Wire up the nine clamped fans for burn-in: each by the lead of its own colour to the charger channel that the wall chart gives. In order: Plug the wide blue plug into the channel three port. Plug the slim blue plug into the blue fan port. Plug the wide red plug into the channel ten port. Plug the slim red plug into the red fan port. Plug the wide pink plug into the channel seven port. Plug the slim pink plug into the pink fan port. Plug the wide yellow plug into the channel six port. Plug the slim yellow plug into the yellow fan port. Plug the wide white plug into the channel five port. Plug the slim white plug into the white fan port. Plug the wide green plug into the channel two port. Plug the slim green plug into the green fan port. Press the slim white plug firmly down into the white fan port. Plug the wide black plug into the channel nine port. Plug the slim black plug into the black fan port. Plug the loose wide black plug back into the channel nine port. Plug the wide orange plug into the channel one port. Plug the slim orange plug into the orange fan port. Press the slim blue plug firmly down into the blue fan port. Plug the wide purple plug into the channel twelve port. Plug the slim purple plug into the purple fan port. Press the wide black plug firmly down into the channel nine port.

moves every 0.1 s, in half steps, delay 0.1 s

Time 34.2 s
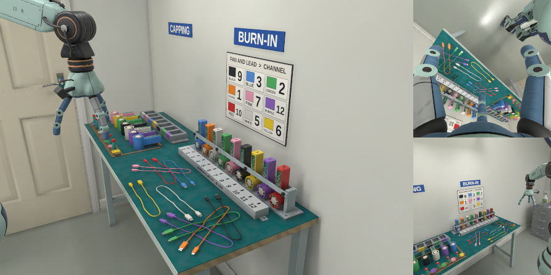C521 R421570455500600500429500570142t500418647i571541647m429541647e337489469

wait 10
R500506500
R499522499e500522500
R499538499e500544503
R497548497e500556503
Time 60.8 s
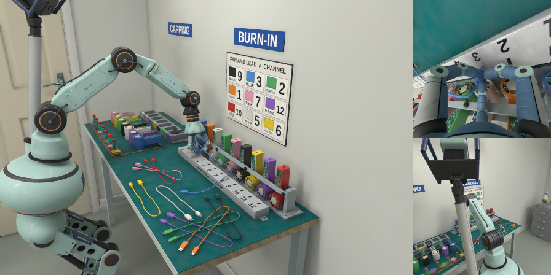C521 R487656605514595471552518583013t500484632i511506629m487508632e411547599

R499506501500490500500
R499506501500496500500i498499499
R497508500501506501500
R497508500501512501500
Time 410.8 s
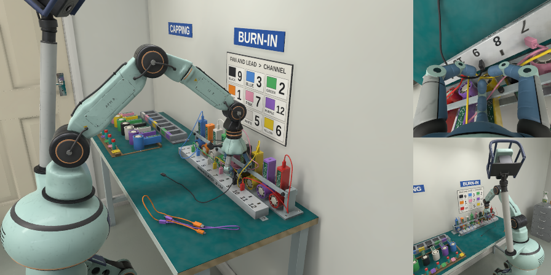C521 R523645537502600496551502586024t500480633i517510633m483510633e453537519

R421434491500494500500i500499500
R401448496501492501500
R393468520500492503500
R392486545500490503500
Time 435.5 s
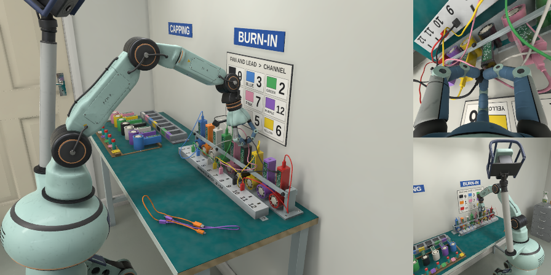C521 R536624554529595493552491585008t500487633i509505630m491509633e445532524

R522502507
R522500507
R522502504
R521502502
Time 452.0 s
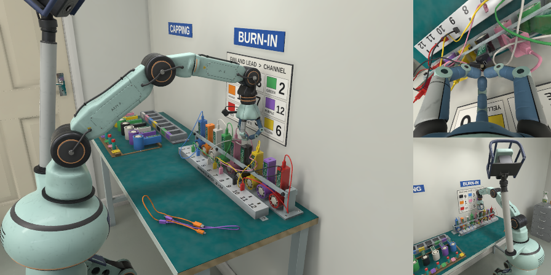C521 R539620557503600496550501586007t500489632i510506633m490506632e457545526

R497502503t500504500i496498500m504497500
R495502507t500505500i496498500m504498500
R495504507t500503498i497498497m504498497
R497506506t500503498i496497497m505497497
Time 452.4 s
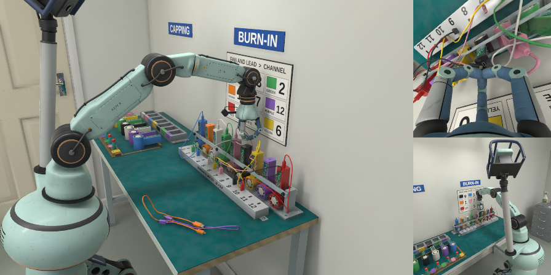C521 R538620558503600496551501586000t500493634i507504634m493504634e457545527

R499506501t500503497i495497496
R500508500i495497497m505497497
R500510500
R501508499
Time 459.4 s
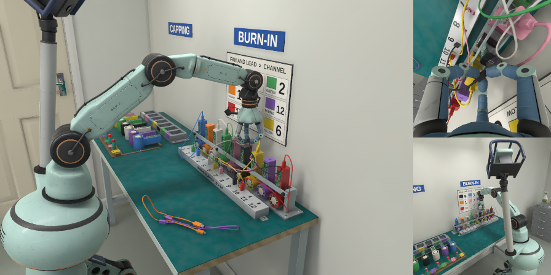C521 R538622553501600498585501553013t500486632i514508631m489508632e458545524

R500490500
hold
hold
R499506501497490494500
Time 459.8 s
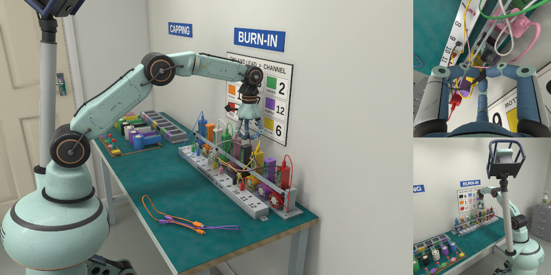C521 R538618553501600498585501553014t500486632i514508631m489508632e457544524

R497508503495478486500i497499498m504496497
R494510505491466478500t500503498
R493510507487458474500i497498498m505496497
R494512508484456474500t500504497i496498497
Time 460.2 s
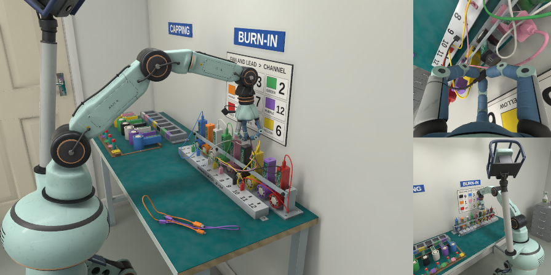C521 R538619554510599495576495565013t500486632i514508631m489508632e453539524

R495512507484460477500t500505497i495497497m506495496
R493518510488472484500
R493524510493488493500t500504498
R497516508497496497500t500503498i497499498m504496497
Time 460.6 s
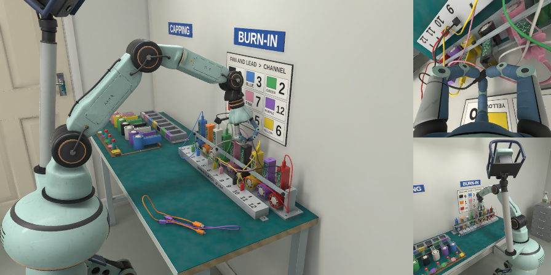C521 R537622555528595490554493584013t500487632i514508631m489508632e446533526

R500506503
hold
hold
R506502500489502494500
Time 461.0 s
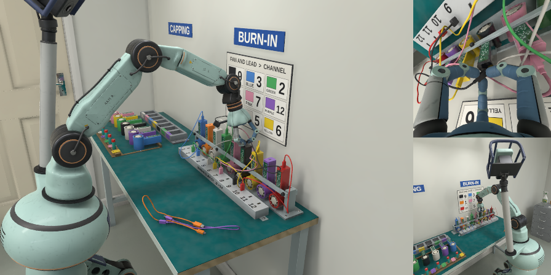C521 R537625556530595489552493585013t500486632i514508631m489508632e446534526

R511504500481502491500
R510508502486502494500
R509508498
R503506497
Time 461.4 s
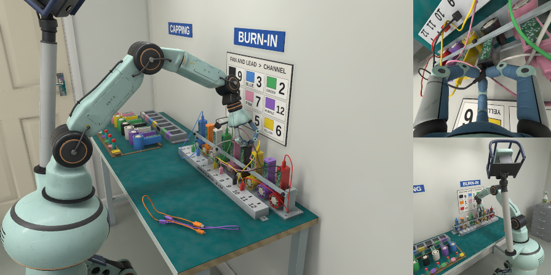C521 R539626556534592480553499585013t500486632i514508631m489508632e447536529

R500504500499500501500
R500504500497500506500i497498499m505496496
R499504499497500506500t500504498m506495496
Rm506496496
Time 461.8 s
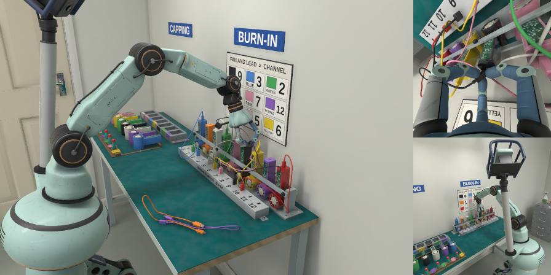C521 R539626556532593479553501585013t500486632i513508630m489507632e448537529

R499504499499500501500i497497499
hold
hold
R500502503498500510500
R500500506496498520500
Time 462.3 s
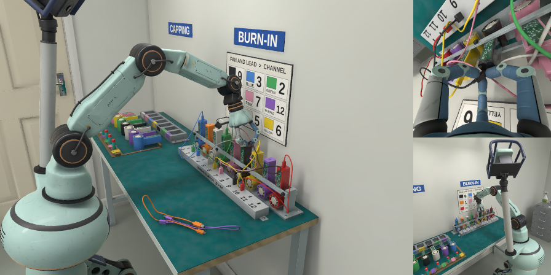C521 R539626556531593478553502585013t500486632i513508630m489507632e448537530

R498500510499498523500
R497498511502498523500
R495496510506500519500
R494498511508500514500
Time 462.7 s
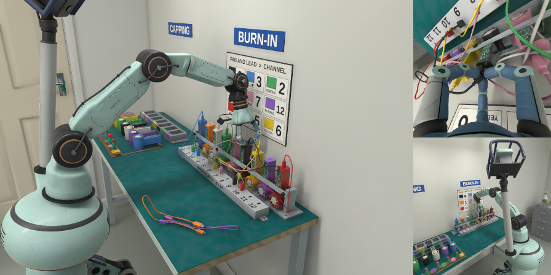C521 R538625557517596478552510585010t500486632i511506629m489508632e453543531

R494498511509500510500t500503499i500501500m505496496
R494498511510500507500m506495496
Rt500504498m506495495
hold
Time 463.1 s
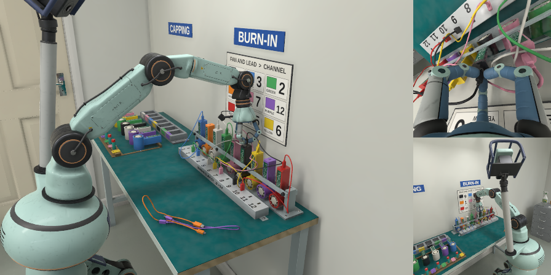C521 R537625559509598485551509586011t500486632i511506629m489509632e455545531

R499502501501500501500t500506497i499499499m507494496
hold
hold
hold
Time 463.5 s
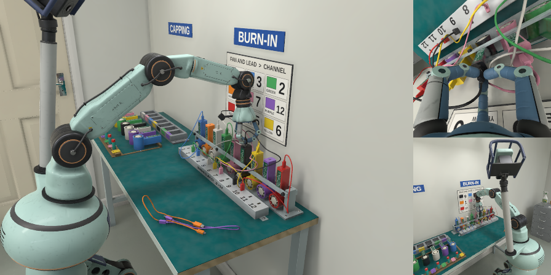C521 R537625560508599486551508586010t500487632i510506629m490509632e455545530

hold
R501502499498508504500
R504502499497516506500t500506497i498499500m506492495
R507504499497520508500i499500500
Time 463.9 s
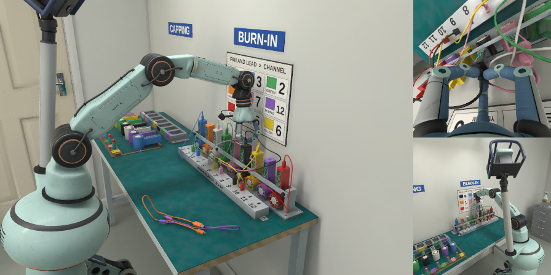C521 R537625560507599485552509585009t500487632i510505629m491510632e456547531

R506504497497520508500i499500500
R503502497497512506500i498499500m506492495
R501502499499504501500t500506497
Ri498499499
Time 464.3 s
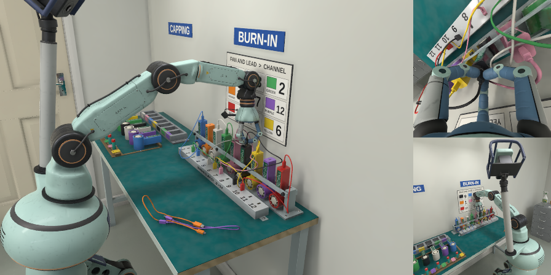C521 R537625559500598483562514577009t500487632i509505629m491509632e460553532

Ri499500499
Rt500508496i497498498m508491494
R501502501503500494500t500510494i494497496m510490491
R500504500506500492500m511490491
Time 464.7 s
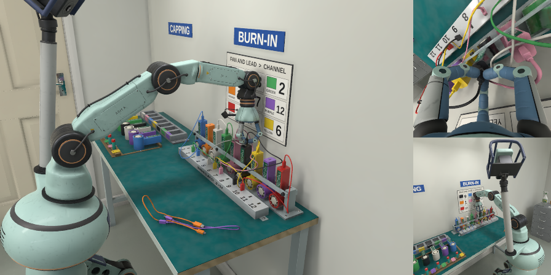C521 R537625559500598482562514577008t500487632i509505629m491509632e460553532

R500504500503496494500
R501506501501490499500i493496495m511489491
R500506500500496500500t500510494
R499508499500504500500
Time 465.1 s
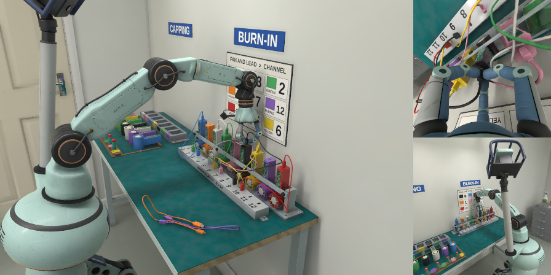C521 R537625559504599485561510579008t500487632i509505629m491509632e458549531

R499510499500512500500
R499510499500514500500
R500512500500506500500
R500512503499494501500
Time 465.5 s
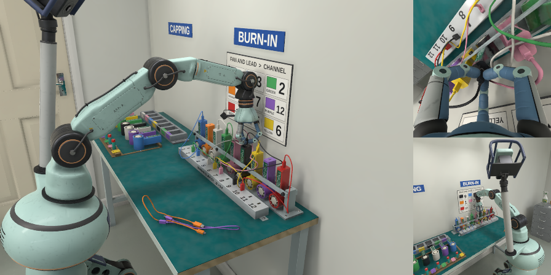C521 R537625559504599485564509576008t500487632i509505629m491509632e458549531

hold
hold
hold
R501512501500496500500t500512492i492495494m513488488
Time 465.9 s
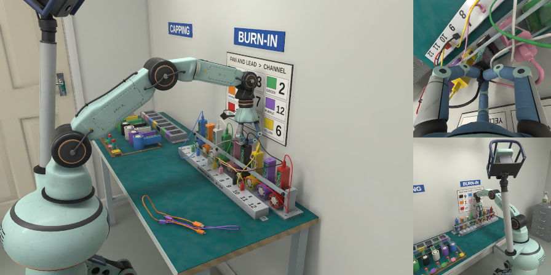C521 R537625559504599484563510577008t500487632i509505629m491509632e458549531

R501514501500492500500t500515489i487492490m518486483
R500514503t500516489m518485483
R500516503i487492490
R499518501501506501500m519485482
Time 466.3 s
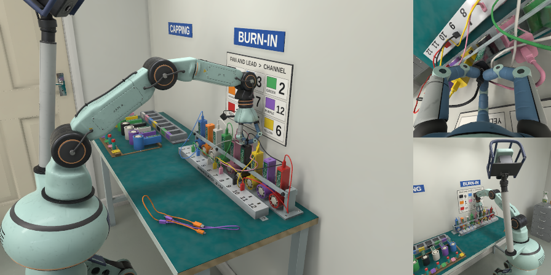C521 R538625559505599485561509579008t500487632i508505628m491509632e458549531

R497518503501512501500
hold
R497514506499498501500
hold
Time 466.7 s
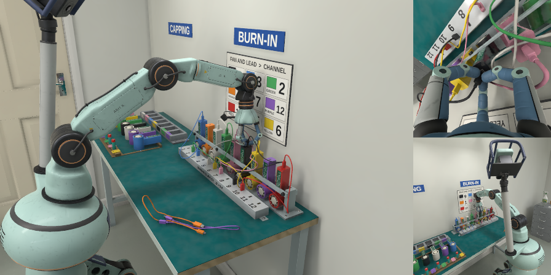C521 R538626558504599485564509576006t500487633i505505626m490508633e458549531

hold
R498512507501500501500t500517488i491493494
hold
hold
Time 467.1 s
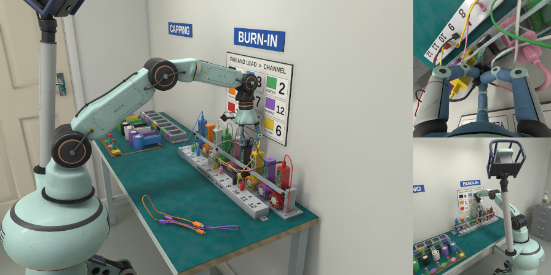C521 R538627558504599484563509577005t500487633i504503624m490508633e458550531

Ri495496499m521486481
R497506508
hold
hold
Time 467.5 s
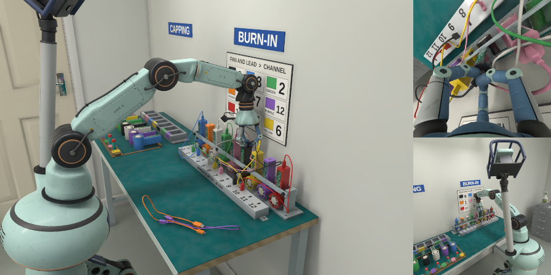C521 R538627558504599485563509577002t500488633i498498620m491508633e458550531

hold
R497500506t500515490i502501504m517487485
R498494504500500500500t500513491i503502505m515488487
R498492504499500499500t500512492i504503505m514488488
R499490501501502499500t500510493i504502506m512488489
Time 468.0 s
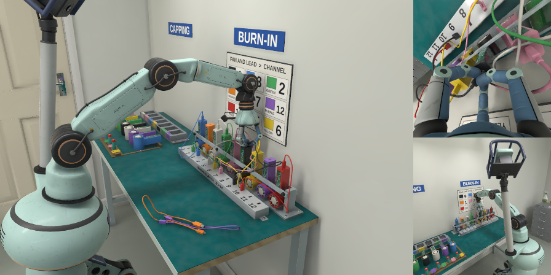C521 R538627558504599485563509577002t500488633i498499621m491509634e458549530

R499492501515510502500i504502505m512489489
R500494500531522507500t500508495i506503507m508490493
R500496500539528507500
R499498501539528507500t500509495i505502506m508489492
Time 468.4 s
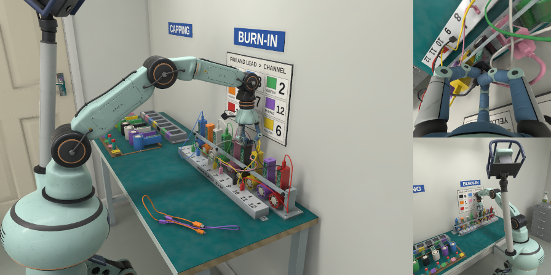C521 R538626558503600492567504574000t500489633i500501622m493510633e458547528

R497500500538526506500i503501504m510488491
R500502500532522506500t500510494
R500504500520514504500
R500506500t500508495i504502505m507489493
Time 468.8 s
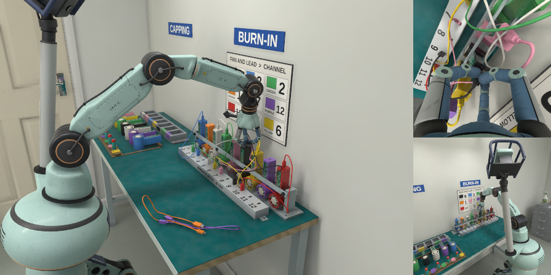C521 R537625559499598522582488556002t500489634i502502624m493511634e458543521

hold
hold
hold
hold
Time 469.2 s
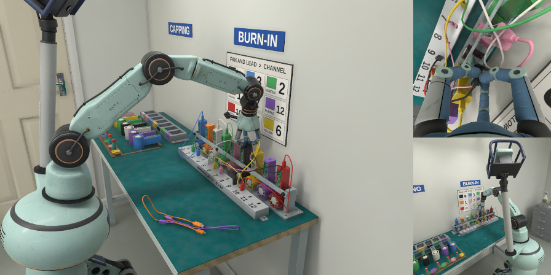C521 R537626559499597525583487554003t500489634i503502625m492511635e458543520

Rt500507495i503501504m508492493
Rt500505496i503501505m505494495
Rt500502498i504502506m501496497
Rt500501498i504502506m500496498
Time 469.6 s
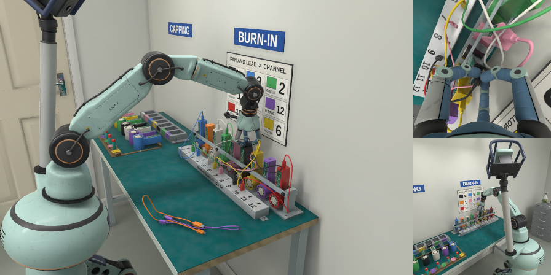C521 R537626559499597525583487554004t500489635i504503627m492511635e458543520

Rt500502498i504502505m501495497
Rt500503498i503501503m501494497
Rt500503498i501500501m502494497
Rt500504497m502493497
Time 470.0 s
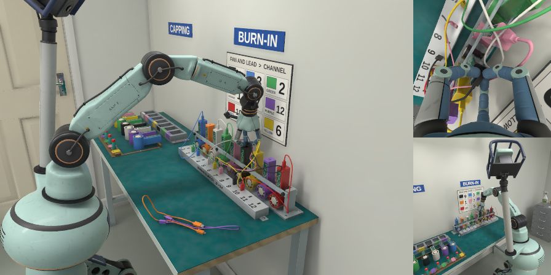C521 R537626559499597525583487554008t500488634i509505633m491510634e458543520

Rm502492496
Rt500494497i508505499m493497496
Rt500492497m492497496
Rt500493498m492498497
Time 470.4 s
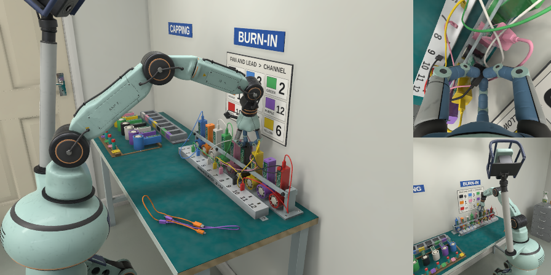C521 R537626559499597525583487554011t500486633i510506633m489508633e458543520

Rm495501500
Rt500500501m499503502
Rm501503502
R500496500t500501501m502502502
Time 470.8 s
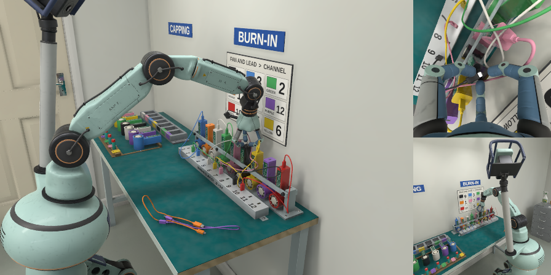C521 R537626559499597525583487554024t500479631i517510632m481507631e458543520

R500488500
R504476496493496498500
R510460491480490496500
R515460489472486496500
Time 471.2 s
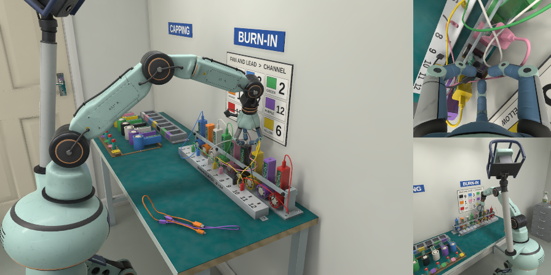C521 R538623559499597523583488555023t500480632i517510632m483509633e457542520

R516472488470486497500
R512488489476488498500
R509496492480492496500
R506500495486494497500
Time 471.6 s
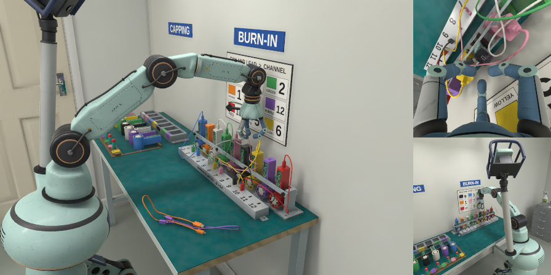C521 R541617556500600504576497564023t500480632i517510632m483509633e459546524

hold
hold
hold
hold
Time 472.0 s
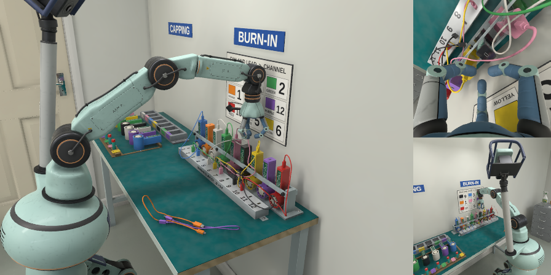C521 R541617555502600498575500566023t500480632i517510632m483509633e460548525

hold
hold
hold
hold
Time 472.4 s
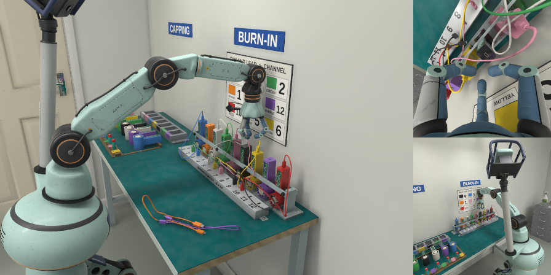C521 R541617555502600498575500566023t500480632i517510632m483509633e460548525

R492484491t500501500i498499500m502499499
R482466481500504500500t500503498i495497497m505497497
R470454462506520497500t500501499i498499499m502499499
R460458445510538496500t500503499i496498498m504498498
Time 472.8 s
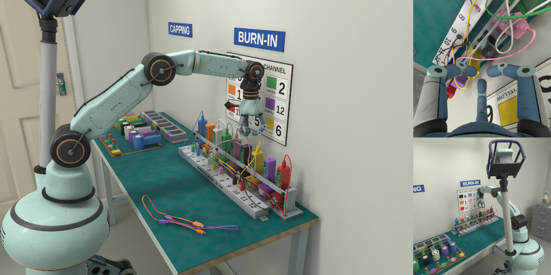C521 R539612552502600499577499564018t500482631i514508631m486508631e457544524

R455470430513550493500t500500501i500500501m500500501
R456486426516558494500t500502500i497498499m503498499
R462502429519560497500t500499501i502501502m497502502
R469514431520560498500
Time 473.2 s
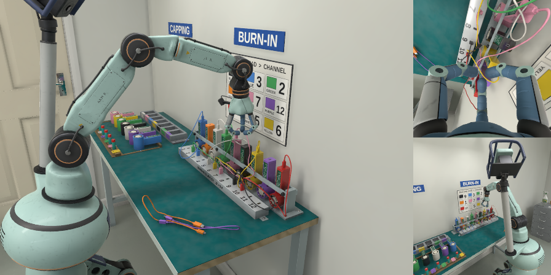C521 R530607538508599508595490529014t500483632i512507631m488507631e444528514

R476526435520560498500
R481538441520560501500i502501501
R488550449521560502500
R498562453524558502500
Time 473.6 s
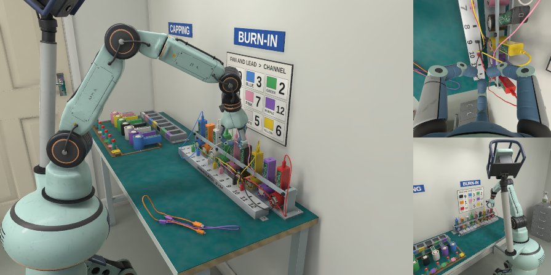C521 R525614524515597518598489482019t500482632i515509633m485509633e436521507

R507574461525558504500
R513584467524556505500
R515582472518542505500
R515576478511528503500
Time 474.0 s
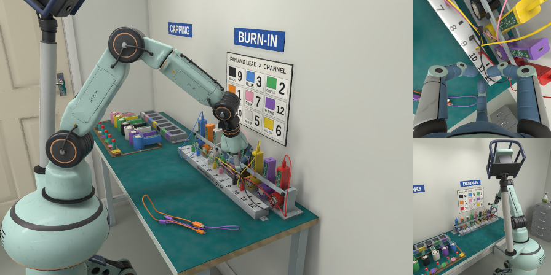C521 R526628517521594527584497446020t500482632i516509633m484509633e440523503

R512560484506514500500
R509544489
R505522493
hold
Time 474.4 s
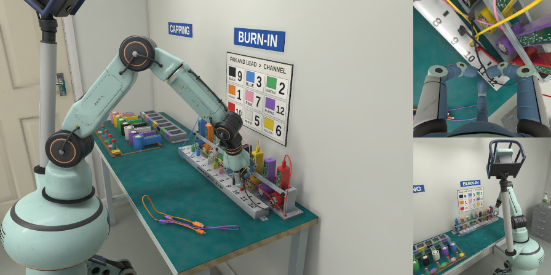C521 R529643513523593530576502435020t500482632i516509633m484509633e448529501

R500500500
hold
R501504501
R505518506
R507530510
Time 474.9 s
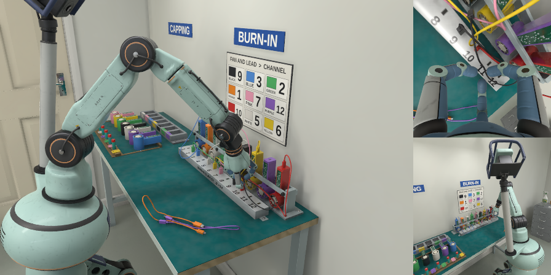C521 R530643513523592530576502435020t500482632i516509633m484509633e449529501

R508532512
R507526510
R503518506
R503512503
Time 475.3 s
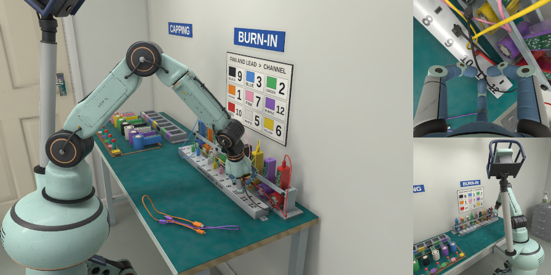C521 R531649515523593530576502435020t500482632i516509633m484509633e453533502

R501506501
hold
hold
Rt500505500i496497500m504498500
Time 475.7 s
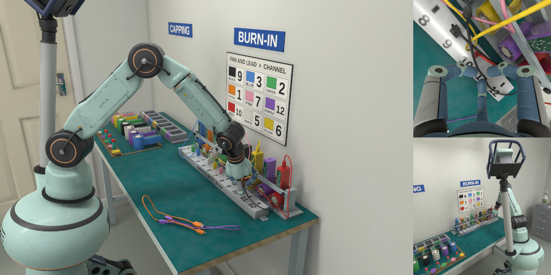C521 R532651516523592530576502435020t500482632i516509633m484509633e454534502

hold
Rt500505500i495497500m504497500
Rt500504500i495497500m504497500
Rt500504500i495497500m504497500
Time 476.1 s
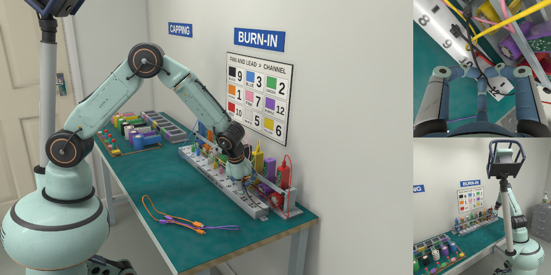C521 R532651516523592530576502435010t500488632i511506633m488507633e453534502

Rt500504500i495497499m505498500
Rt500505500i494497499m505498499
Rt500505500i494496499m506497499
Rt500500499i498499498
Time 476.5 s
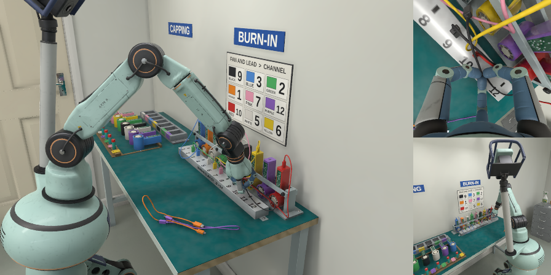C521 R532651516523592530576502435004t500491634i508505635m491505634e453534502

Rt500503497i495497496m504498496
Rt500507496i492495494m507496494
Rt500509495i489493492m510494492
Rt500509495i489493492m511494492
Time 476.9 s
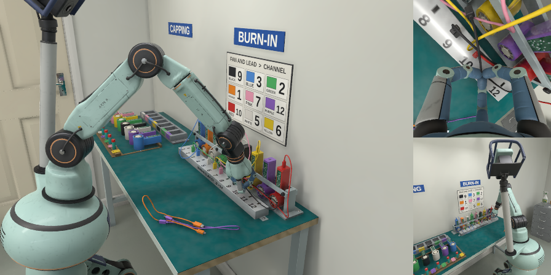C521 R532651516523592530576502435001t500492633i507505634m492505634e453534502

hold
hold
hold
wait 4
R496486501
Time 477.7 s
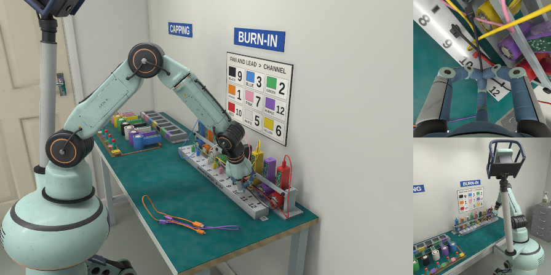C521 R532651516523592530576502435000t500494633i507504634m493504633e453534502

R491472502
R486456508
R480442513m509495493
R477428519t500506496
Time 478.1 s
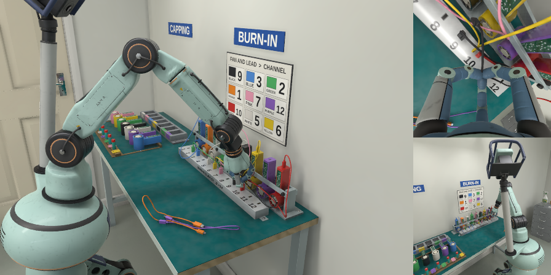C521 R529644517524592530576502435000t500494633i507504634m494504633e450530502

R474422522
R472416526
R470414530
R469418528
